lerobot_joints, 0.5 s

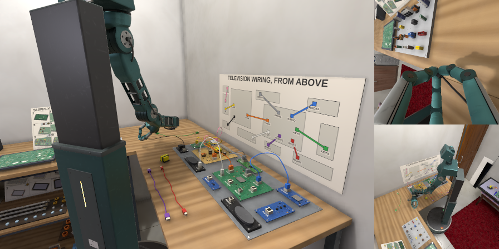R joints 4 18 55 83 -109 71, 420 183 877, -21 73 -66, 17 -63 -75, 5, tips 0 -7 153, 11 6 151, -11 6 151. Torso joints 769. Base. Camera -535 -575 1294, 87 39 -28, 40 -92 -5
{"j1.pos": 4.3, "j2.pos": 18.1, "j3.pos": 55.4, "j4.pos": 82.7, "j5.pos": -108.7, "j6.pos": 71.2, "grip.pos": 3, "thumb_x.pos": 0.0, "thumb_y.pos": -7.1, "thumb_z.pos": 152.8, "index_x.pos": 11.0, "index_y.pos": 6.4, "index_z.pos": 150.7, "middle_x.pos": -11.0, "middle_y.pos": 6.4, "middle_z.pos": 151.1, "t1.pos": 768.7, "forward.pos": 0.0, "left.pos": 0.0, "turn_left.pos": 0.0}

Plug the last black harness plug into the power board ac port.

{"j1.pos": 8.2, "j2.pos": 9.3, "j3.pos": 82.7, "j4.pos": 79.8, "j5.pos": -105.9, "j6.pos": 85.7, "grip.pos": 14, "thumb_x.pos": 0.0, "thumb_y.pos": -7.8, "thumb_z.pos": 152.8, "index_x.pos": -20.5, "index_y.pos": -11.8, "index_z.pos": 124.4, "middle_x.pos": 21.8, "middle_y.pos": -11.5, "middle_z.pos": 123.2, "t1.pos": 768.8, "forward.pos": 0.0, "left.pos": 0.0, "turn_left.pos": 0.0}
